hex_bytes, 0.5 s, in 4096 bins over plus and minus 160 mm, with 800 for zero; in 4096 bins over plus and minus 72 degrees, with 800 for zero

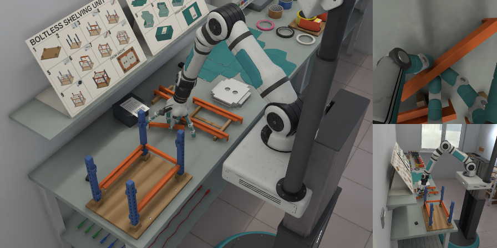R -54 1382 1413, -25 97 -3, 12 7 99, 17, tips 0 -17 146, 104 -33 136, 10 14 146, -10 14 146, -104 -34 136. Base. Camera 1417, 1 70 72, 100 -1 0

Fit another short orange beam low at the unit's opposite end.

8E57EF8287A56B0803E0B8007FE80D8347F57D380D80E8008008008007B97F17C9800800800
